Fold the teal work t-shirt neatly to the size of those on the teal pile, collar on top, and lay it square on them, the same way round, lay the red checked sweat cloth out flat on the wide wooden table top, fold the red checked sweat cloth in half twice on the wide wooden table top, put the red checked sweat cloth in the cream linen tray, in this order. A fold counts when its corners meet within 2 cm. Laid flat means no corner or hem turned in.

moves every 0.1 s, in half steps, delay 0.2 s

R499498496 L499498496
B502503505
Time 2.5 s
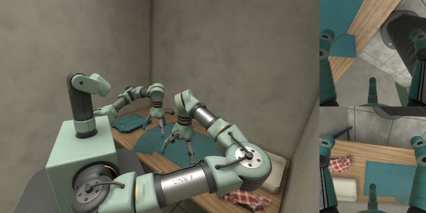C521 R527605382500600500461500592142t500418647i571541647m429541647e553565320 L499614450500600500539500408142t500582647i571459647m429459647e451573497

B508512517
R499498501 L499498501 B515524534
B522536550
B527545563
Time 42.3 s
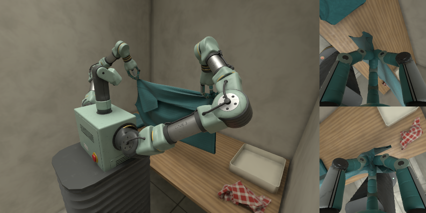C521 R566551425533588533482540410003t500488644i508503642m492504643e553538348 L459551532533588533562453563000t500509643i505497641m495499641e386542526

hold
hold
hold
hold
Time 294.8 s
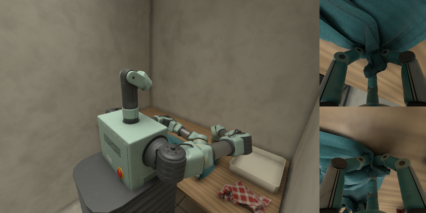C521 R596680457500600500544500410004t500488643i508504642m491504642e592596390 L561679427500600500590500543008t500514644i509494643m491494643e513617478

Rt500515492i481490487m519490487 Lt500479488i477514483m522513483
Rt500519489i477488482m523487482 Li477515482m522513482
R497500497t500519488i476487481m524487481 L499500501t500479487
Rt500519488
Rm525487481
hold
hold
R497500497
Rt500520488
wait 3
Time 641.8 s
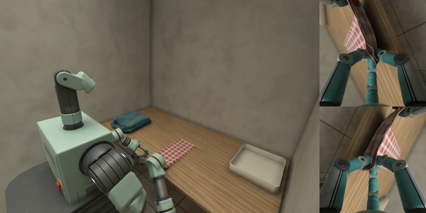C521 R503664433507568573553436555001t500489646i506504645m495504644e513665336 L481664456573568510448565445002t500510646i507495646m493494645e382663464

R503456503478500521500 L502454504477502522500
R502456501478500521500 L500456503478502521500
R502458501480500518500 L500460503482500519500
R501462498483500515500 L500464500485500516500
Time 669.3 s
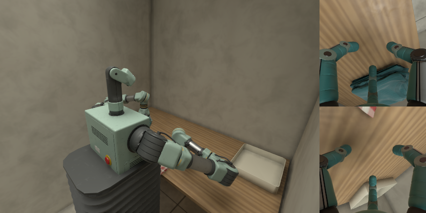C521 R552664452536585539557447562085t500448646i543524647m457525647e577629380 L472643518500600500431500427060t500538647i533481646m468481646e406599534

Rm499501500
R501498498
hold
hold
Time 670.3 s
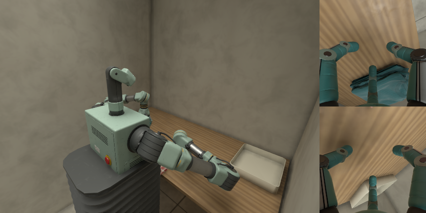C521 R554664451539583541557444560084t500450646i543525647m457525647e576630376 L472643518499600500431499427060t500538647i533481646m468481646e406599534

B459536501
B454541501
B450544501
R501498498 B450544501
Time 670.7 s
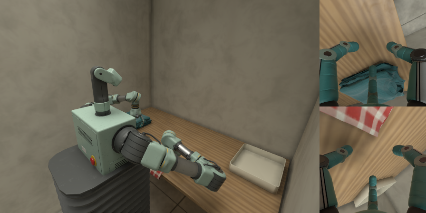C521 R535664450539583541557444560084t500450646i543525647m457525647e561630375 L453643516499600500431500427060t500538647i533481646m468481646e389599533

B452543501
B456539501
B463533501
B471525500
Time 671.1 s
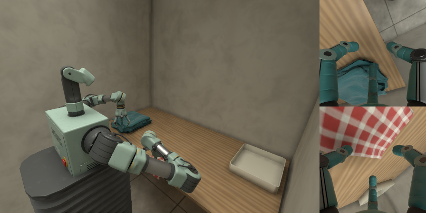C521 R509664448539583541557444560084t500450646i543525647m457525647e534630372 L426643514500600500432500427060t500538647i533481646m468481646e363599530

B481517500
hold
hold
hold
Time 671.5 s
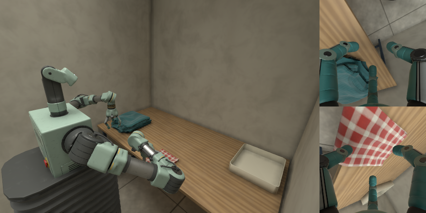C521 R494663447539583541557444560084t500450646i543525647m457525647e517630371 L411643513500600500432500427060t500538647i533481646m468481646e347599529

hold
hold
hold
hold
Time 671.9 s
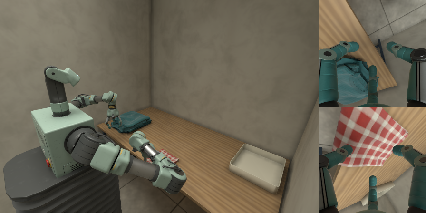C521 R496664447538583541557444560084t500450646i543525647m457525647e517630371 L413643513499600500432499427060t500538647i533481646m468481646e346599529

hold
hold
hold
hold
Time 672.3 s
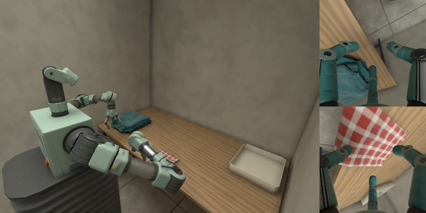C521 R495664447539583541557444560084t500450646i543525647m457525647e517630371 L412643513500600500432500427060t500538647i533481646m468481646e346599529

hold
R495498496
R494500495
R489504491499500502500
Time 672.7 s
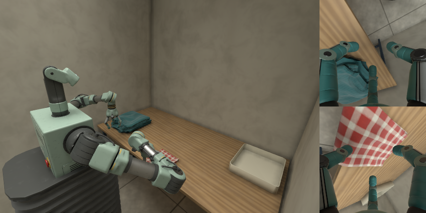C521 R495664447539583541557444560084t500450646i543525647m457525647e517630371 L412643513500600500432499427060t500538647i533481646m468481646e346599529

R487508487497500503500
R484512482495500503500
R484514479495500503500
R482518481
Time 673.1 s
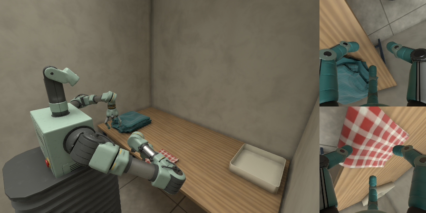C521 R493665445538583540557445561084t500450646i543525647m457525647e517630371 L412643513499600500432499427060t500538647i533481646m468481646e346599529

R482520481497500503500
R484522482
R485522483501500498500
R487526484505500497500
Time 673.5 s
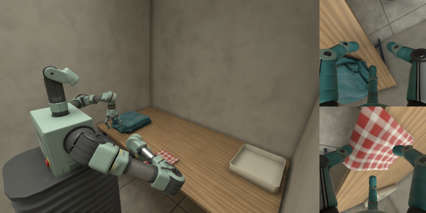C521 R491668442536585538558447562084t500450646i543525647m457525647e516632370 L412643513500600500432500427060t500538647i533481646m468481646e346599529

R486526486509500492500
R487526484514500489500
R485524483519500482500
R487524484523500478500
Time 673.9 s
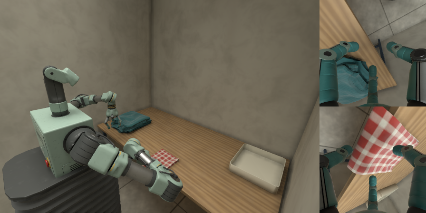C521 R489673440538583541557444560084t500450646i543525647m457525647e514636367 L412643513500600500432499427060t500538647i533481646m468481646e346599529

R486522486525500476500
R490522490527500476500
R493520492527500476500
R497518495526500477500
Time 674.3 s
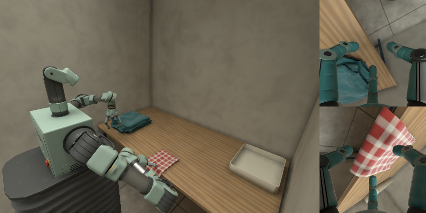C521 R487677438548572550549431552084t500450646i543525647m457525647e508644361 L412643513500600500432500427060t500538647i533481646m468481646e346599529

R498514499522500479500e492508488
R500510500518500484500
R500508500513500487500
hold
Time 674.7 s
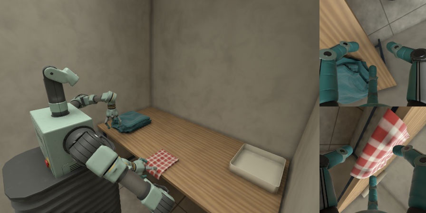C521 R486680438556558559540418542085t500450646i543525647m457525647e505648356 L412643513499600500432499427060t500538647i533481646m468481646e346599529

hold
hold
hold
hold
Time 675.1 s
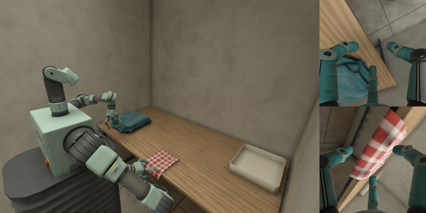C521 R487681438559553561536415538085t500450646i543525647m457525647e504648356 L412643513500600500432499427060t500538647i533481646m468481646e346599529

hold
R500498500
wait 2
R505498504503500500500
R509500508504500498500
R514500514507500495500
R518500519506500492500
R521498522508500493500
R522498523509500492500
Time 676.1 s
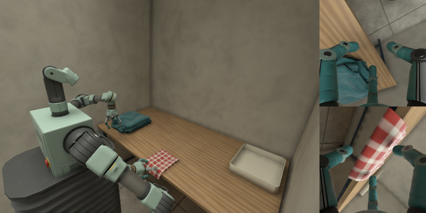C521 R488681440559551562535414537085t500450646i543525647m457525647e505648356 L412643513500600500432500427060t500538647i533481646m468481646e346599529

R522496523509500492500e515486517
R521496522509500492500
R518494519
R514496514504500495500
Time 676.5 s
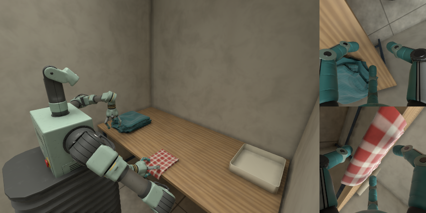C521 R492681444562545564531411533085t500450646i543525647m457525647e506646358 L412643513500600500432499427060t500538647i533481646m468481646e346599529

R507496508
R502496501
R497496495t500504500i495497500m505497500
R493496492i497498500m503498500
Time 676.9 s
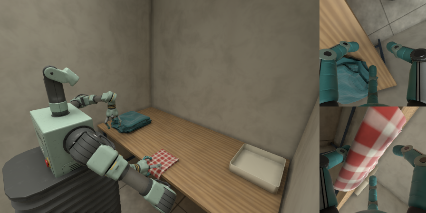C521 R495681447563541566528409530085t500450646i543525647m457525647e507645360 L412643513499600500432499427060t500538647i533481646m468481646e346599529

R493496489i497498500m503498500
R490496490t500507500i492495499m508495499
R489494488t500501500i499499500m501499500
R489492488t500505499i494497499m506497499
